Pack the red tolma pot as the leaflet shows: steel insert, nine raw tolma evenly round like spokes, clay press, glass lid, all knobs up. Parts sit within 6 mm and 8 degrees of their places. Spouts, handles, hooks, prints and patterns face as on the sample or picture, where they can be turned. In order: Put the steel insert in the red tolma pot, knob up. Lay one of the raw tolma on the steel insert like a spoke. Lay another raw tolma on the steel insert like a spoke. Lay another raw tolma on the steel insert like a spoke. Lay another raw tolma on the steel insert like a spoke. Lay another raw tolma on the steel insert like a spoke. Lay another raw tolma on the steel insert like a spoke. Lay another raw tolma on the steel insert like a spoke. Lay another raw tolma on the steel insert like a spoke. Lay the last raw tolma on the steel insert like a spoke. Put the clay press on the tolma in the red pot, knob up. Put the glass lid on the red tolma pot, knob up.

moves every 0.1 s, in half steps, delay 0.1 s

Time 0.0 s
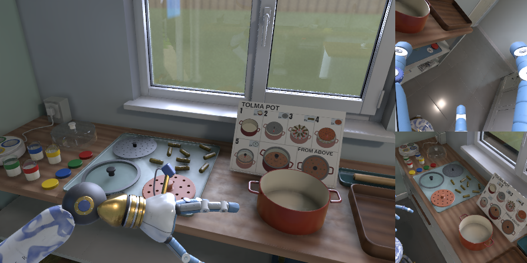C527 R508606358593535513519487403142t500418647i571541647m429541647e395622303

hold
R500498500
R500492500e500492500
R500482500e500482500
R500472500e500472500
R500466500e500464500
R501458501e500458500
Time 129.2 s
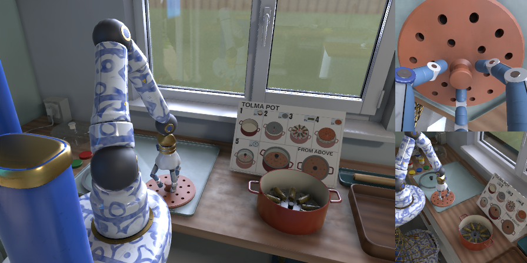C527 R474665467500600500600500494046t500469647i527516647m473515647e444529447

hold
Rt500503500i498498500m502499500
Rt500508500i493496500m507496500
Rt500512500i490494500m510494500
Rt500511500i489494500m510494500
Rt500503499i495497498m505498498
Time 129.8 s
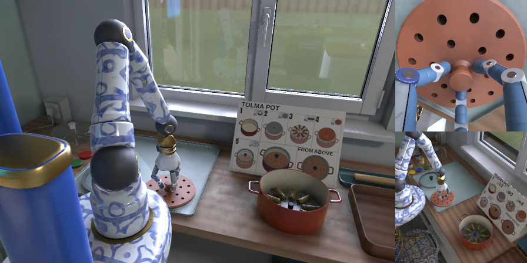C527 R474665467500600500600500494030t500478647i520512647m480511647e444529447

Rt500510496i487493494m513493494
Rt500516491i480488487m519489488
Ri481489489m518490490
Rt500514493i483489490m516491491
hold
Rt500513494
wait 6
R500486500
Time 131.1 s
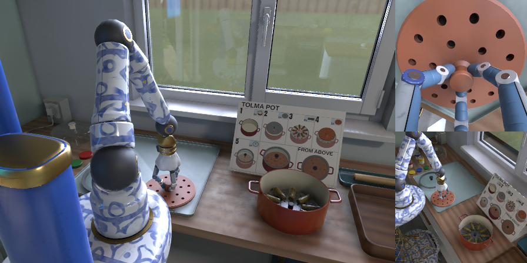C527 R474665467500600500600500494020t500482645i516510646m485509645e444529447

R500472500
R507448498t500515493i482488489m516489490
R515422495500498500500t500517491i480487487m518488488
R538414491500492500500t500519490i477486485m521487486
R560418484500488500500t500520489i476485484m522486485
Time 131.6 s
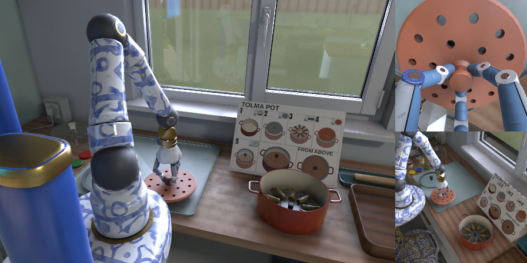C527 R476655467500600500600500495020t500481646i516509646m485508645e441524440

R577422483500486500500i477485484
R580426483500484500500
R585436480499482499500
R591448479499482499500e532498494
R598464478501484499500
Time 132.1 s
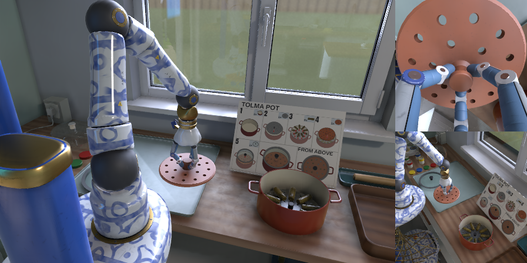C527 R497635461500600500600500510020t500481646i515509645m485508645e450516427

R601478478501484499500
R603488475499482499500
R602496476499482499500
R602500476500484497500
R603498475501484499500
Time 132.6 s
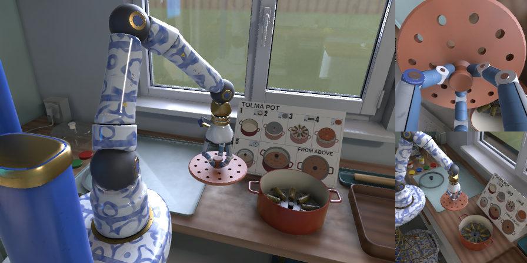C527 R523632455499600500597501525020t500481646i515509645m485508645e464521434

R603498475501484499500
R602498476501484499500
R602500476500484497500
R601498475500484497500e569540513
R601498475501482499500
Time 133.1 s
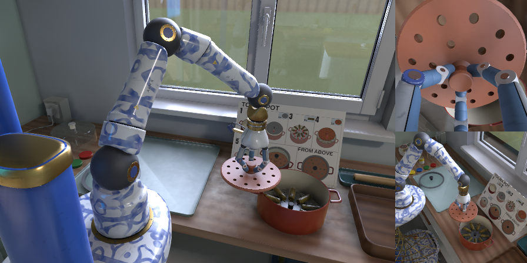C527 R548633449499600500593501538020t500481646i515509645m485508645e480528438

R601498475501482499500
R601500475501486499500i478484484
R594498477501488499500
R571498483500492497500
R548496489500496497500
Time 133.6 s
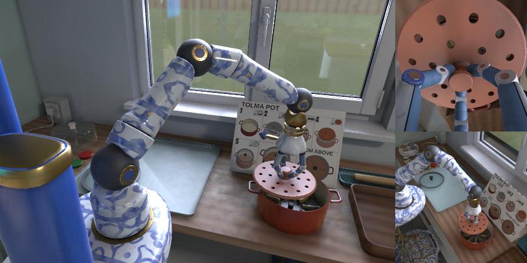C527 R576634442499600500586501551020t500481646i516509645m485508645e502543437

R522494496
R507494498
R497494500501500499500
R497494500
R500496500
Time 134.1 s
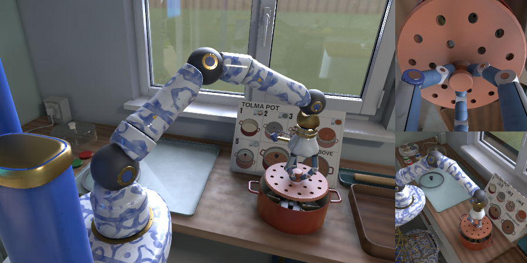C527 R581634441500600500585500552020t500481646i516509645m485508645e504544436

R500508500
R500520500500502500500t500521489m521486486
R500534500500504500500
R499544499
R499550499
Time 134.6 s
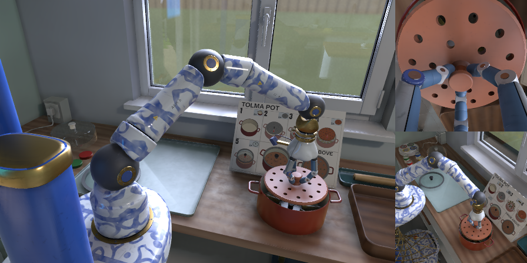C527 R581640441500600500586500551020t500481646i516509645m485508645e506547437

R499550499
R500548500e511526512
R499546499
R500532500
R499520499
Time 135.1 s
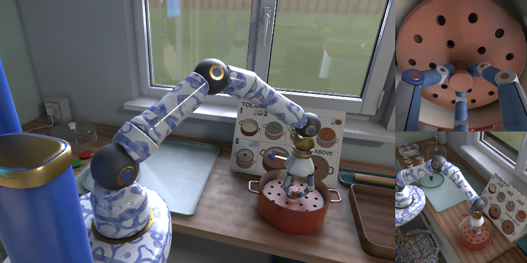C527 R581654441500600500586500551020t500481646i516509645m485508645e509554439

R499512499
R500510500
R500502500
hold
Rm520485486
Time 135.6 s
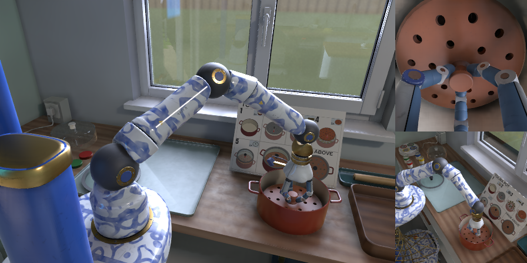C527 R581657441500600500586500551020t500482646i516509645m485508645e510555439

hold
R500496500
hold
hold
hold
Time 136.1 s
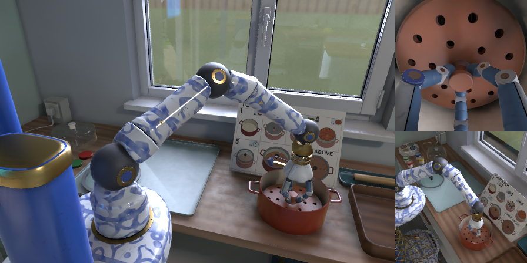C527 R581657441500600500586500551020t500481646i516509645m485508645e510555439

hold
hold
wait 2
Rt500520489i479485485m519486487
R500500500t500510496i489492494m510493495
Rt500499500i500500501m500500501
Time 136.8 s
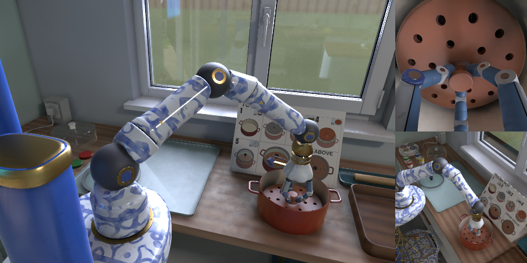C527 R581657441500600500586500551020t500481646i516509645m485508645e510555439

Ri501500500m499500500
Rt500499500i501501500m499501500
Rt500499499i501501499m498501499
Rt500497499i502501499m497501499
Rt500492500i508504500m492505500
Ri507504501m493504501
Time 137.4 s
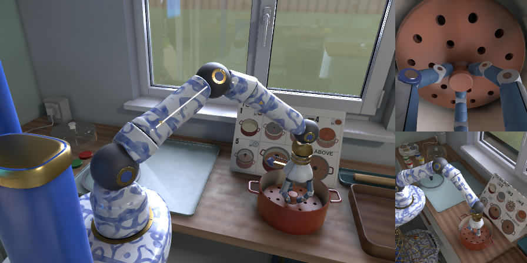C527 R581657441500600500586500551030t500476645i520511646m481510645e510555439

Rt500495501m495504502
Rm497502501
hold
hold
R499484499
R499464499t500497500i503502500m497502500
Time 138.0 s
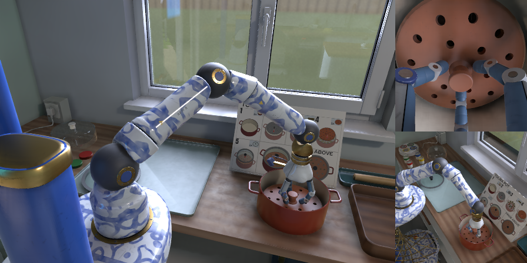C527 R581656441500600500586500551042t500471646i525514647m475514646e510554439

R497434500500498500500
R489412503501496501500
R460416512503490503500
R429438519504484504500
R407466526506480505500
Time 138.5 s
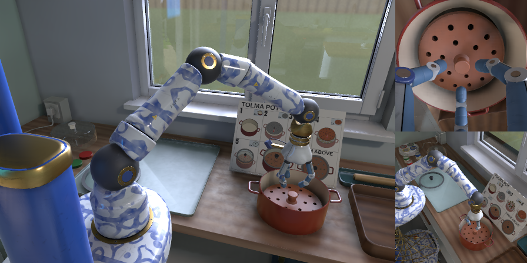C527 R573638443499600502582500557048t500468646i528516647m472516646e500541436

R395488530506478505500e433444497
R390500533506478505500e435452495
R389502534506478505500e440456489
R388504532507478507500e445460483
R388504532507476507500
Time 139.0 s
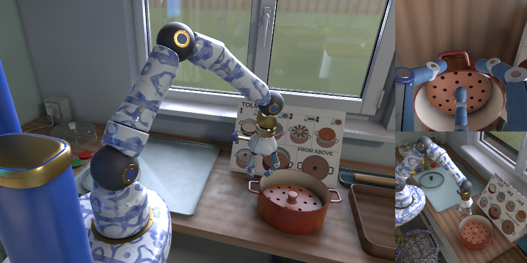C527 R547636451495600507571498571048t500468646i528516647m472516646e486529435

R391506531506478505500
R391508531505478507500
R391510531506478508500
R391510531507478507500
R393510530507478507500
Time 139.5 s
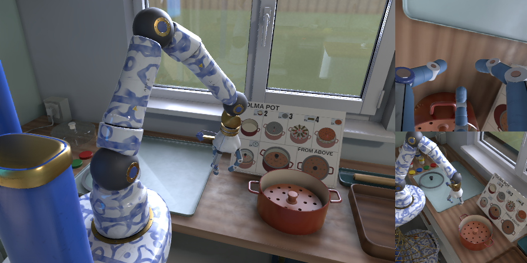C527 R515639460488598512553496584048t500468646i528516647m472516646e472520428

R391510531506478505500
R391510531506478505500
R391510531507478507500
R393510530507478507500
R393512530507478507500
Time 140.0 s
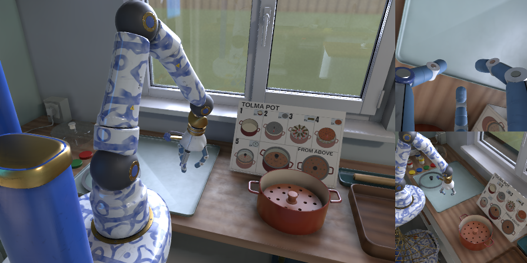C527 R486642469481597515535493593048t500468646i528516647m472516646e464517425

R391510531509478505500
R391510531509478505500
R391510531507478507500e473504516
R393512533507478507500
R393512533506478505500
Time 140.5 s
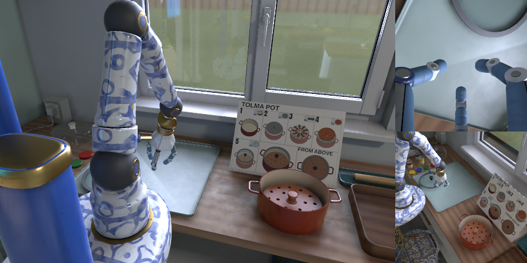C527 R457645477473595516516488598048t500468646i528516647m472516646e457517427

R391510531507478507500
R391510531507478507500
R393510533507480507500
R396510533506482505500
R401510532506486505500
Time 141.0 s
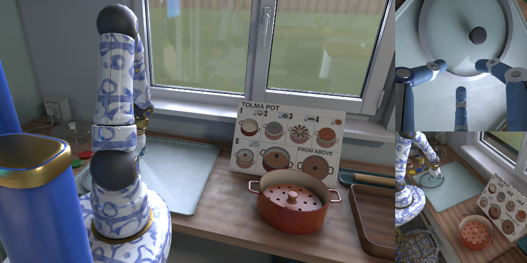C527 R429648486466593516498483598048t500468646i528516647m472516646e450520434

R422508524504492504500
R448504516503496503500
R476500508
hold
hold
